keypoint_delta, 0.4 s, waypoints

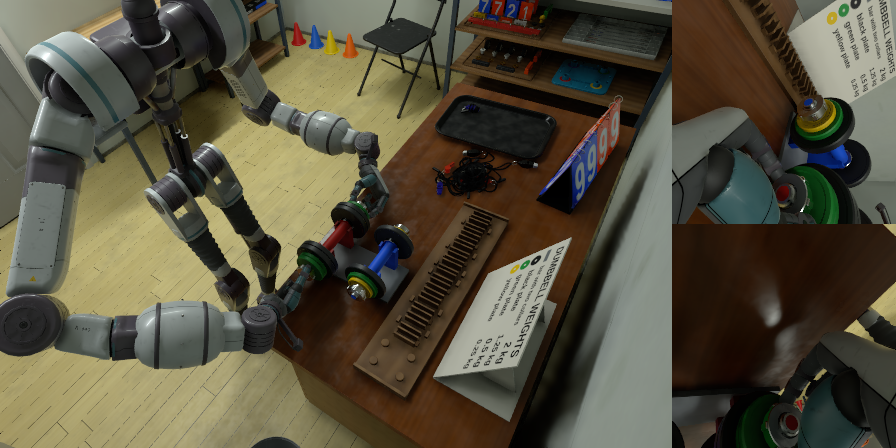R -177 1005 682, 57 0 82, -49 80 34, 27, tips 7 25 152, 25 88 154, 8 56 78. L -13 1007 930, -56 -1 -83, -70 -53 48, 28, tips 34 -24 153, 22 -89 154, 9 -56 78. Base. Camera 1090, -7 75 65, 100 9 0

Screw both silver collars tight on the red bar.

R501501499502496497496501502t502497500i500503500m500500500 L500501500497498502505501497t499502500i500496500m500500500 B500500500
